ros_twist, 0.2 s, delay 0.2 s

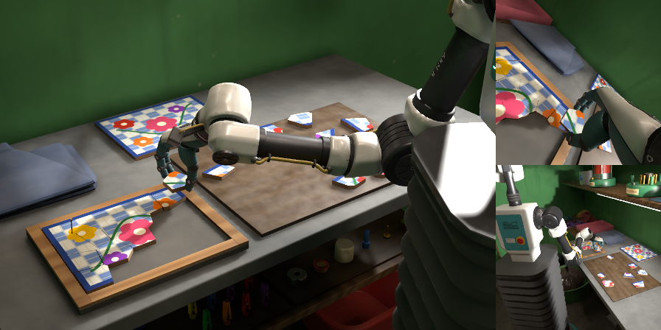R 494 -391 915, 8 -9 -99, 66 -74 12, 45, tips 15 16 124, 24 74 125, 7 77 125, -10 43 56, -22 42 51. Base. Camera 446 771 1599, -6 -87 -49, -100 8 -1

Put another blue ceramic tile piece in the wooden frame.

twist: {linear: {x: 0.030, y: 0.106, z: -0.022}, angular: {x: -0.07, y: -0.05, z: -0.62}}
gripper: {position: 0.030}
thumb: {thumb_x: 0.000, thumb_y: 0.000, thumb_z: 0.000}
index: {index_x: 0.000, index_y: 0.000, index_z: 0.000}
middle: {middle_x: 0.000, middle_y: 0.000, middle_z: 0.000}
ring: {ring_x: 0.000, ring_y: 0.000, ring_z: 0.000}
little: {little_x: 0.000, little_y: 0.000, little_z: 0.000}
cmd_vel: {linear: {x: 0.000, y: 0.000}, angular: {z: 0.00}}
